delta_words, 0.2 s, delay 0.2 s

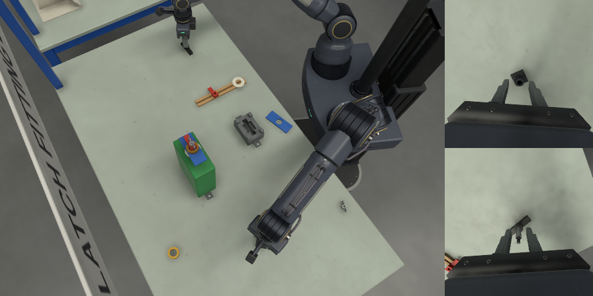R -140 1106 974, -1 100 0, 1 0 100, 31. L 136 1104 184, 0 100 0, -74 0 67, 42. Base. Camera 1158, 1 91 41, 100 -1 0

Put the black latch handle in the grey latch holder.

R right 0 tipaway 0 close 31 L right 0 B500500500
